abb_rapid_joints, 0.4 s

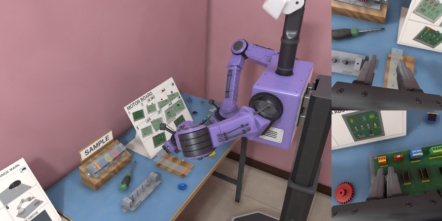R joints 99 28 38 126 -1 84 108, 434 -136 53, 66 -5 -75, -8 -100 0, 9. L joints 113 68 37 132 13 58 72, 478 251 125, 64 -5 -77, -7 -100 0, 45. Torso joints 791. Base. Camera -113 1157 987, 46 -73 -51, -86 -51 -4
T_ROB_R: MoveAbsJ [98.6,27.6,38.5,126.4,-1.4,83.6,108.1], vmax, fine, tool0;
T_ROB_R: g_MoveTo 8.7;
T_ROB_L: MoveAbsJ [113.2,68.2,37.2,132.1,12.7,57.7,71.9], vmax, fine, tool0;
T_ROB_L: g_MoveTo 44.9;
Set_torso [791.0];
Set_base [0.0,0.0,0.0];

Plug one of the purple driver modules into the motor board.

T_ROB_R: MoveAbsJ [98.8,27.9,38.7,126.4,-0.6,83.0,107.8], vmax, fine, tool0;
T_ROB_R: g_MoveTo 19.3;
T_ROB_L: MoveAbsJ [113.3,68.1,37.2,132.1,12.9,57.7,71.8], vmax, fine, tool0;
